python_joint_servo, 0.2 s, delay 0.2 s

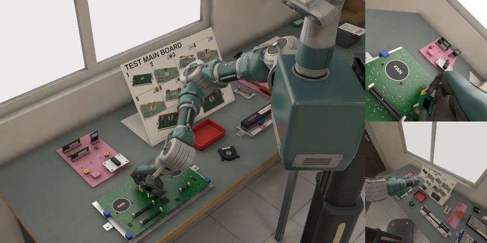R joints 51 36 -88 117 18 -102 114, 440 -83 821, 1 0 -100, 83 -56 0, 21, tips 16 22 106, 17 71 108, 6 43 74, -10 40 66, -21 39 60. Torso joints 732. Base. Camera 320 800 1802, 1 -78 -63, -100 -2 0
arm.servo_j([0.893, 0.627, -1.543, 2.045, 0.322, -1.778, 1.997])
arm.gripper.move(0.021)
arm.move_thumb(0.016, 0.022, 0.106)
arm.move_index(0.017, 0.071, 0.108)
arm.move_middle(0.006, 0.043, 0.074)
arm.move_ring(-0.010, 0.040, 0.066)
arm.move_little(-0.021, 0.039, 0.060)
torso.move(0.732)
base.move(0.000, 0.000, 0.000)

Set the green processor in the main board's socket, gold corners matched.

arm.servo_j([0.892, 0.626, -1.546, 2.045, 0.320, -1.779, 1.999])
arm.gripper.move(0.006)
arm.move_thumb(0.016, 0.024, 0.106)
arm.move_index(0.018, 0.066, 0.107)
arm.move_middle(0.006, 0.043, 0.070)
arm.move_ring(-0.010, 0.040, 0.061)
arm.move_little(-0.021, 0.039, 0.057)
